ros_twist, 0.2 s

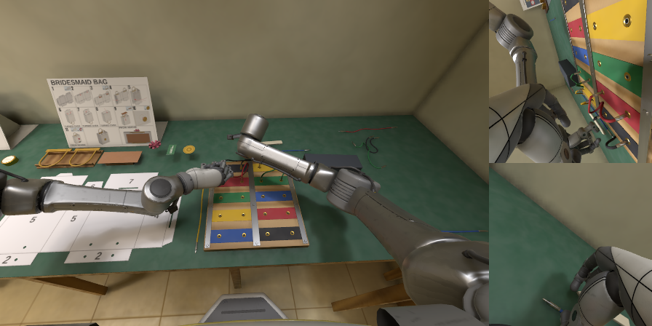R 745 -42 38, 4 -1 -100, 100 1 4, 18, tips 16 27 123, 18 75 123, 6 47 80, -11 43 71. L 564 73 122, 92 -13 -38, 14 99 0, 21, tips 15 -24 123, 17 -77 124, 6 -47 80, -11 -44 71. Base. Head -2 49. Camera 134 -2 629, 66 -3 -75, -4 -100 0

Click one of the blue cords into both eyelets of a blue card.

right_twist: {linear: {x: -0.001, y: 0.006, z: -0.071}, angular: {x: 0.02, y: 0.00, z: 0.00}}
right_gripper: {position: 0.011}
right_thumb: {thumb_x: 0.001, thumb_y: 0.013, thumb_z: 0.000}
right_index: {index_x: -0.001, index_y: -0.011, index_z: 0.000}
right_middle: {middle_x: 0.000, middle_y: 0.000, middle_z: 0.000}
right_ring: {ring_x: 0.000, ring_y: 0.000, ring_z: 0.000}
left_twist: {linear: {x: 0.000, y: 0.000, z: 0.000}, angular: {x: 0.00, y: 0.00, z: 0.00}}
left_gripper: {position: 0.021}
left_thumb: {thumb_x: 0.000, thumb_y: 0.000, thumb_z: 0.000}
left_index: {index_x: 0.000, index_y: 0.000, index_z: 0.000}
left_middle: {middle_x: 0.000, middle_y: 0.000, middle_z: 0.000}
left_ring: {ring_x: 0.000, ring_y: 0.000, ring_z: 0.000}
cmd_vel: {linear: {x: 0.000, y: 0.000}, angular: {z: 0.00}}
head: {pan: 0.00, tilt: 0.00}
